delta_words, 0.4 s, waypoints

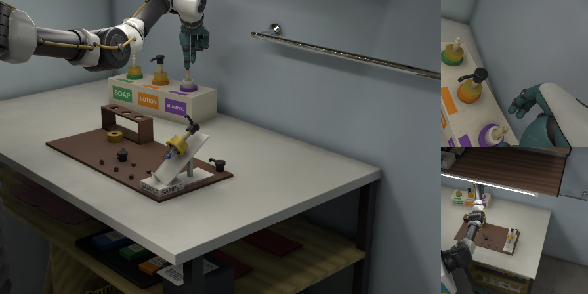R -88 501 2015, -3 100 6, 9 -6 99, 43, tips 15 18 124, 24 76 125, 6 76 125, -10 40 62, -22 40 56. Base. Camera 1469, 0 35 94, 100 0 0

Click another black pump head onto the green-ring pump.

R left 19 up 18 near 45 tipnear 1 cw 8 open 1t500499500i500500500m500500499r500499503l500500501 B500500500
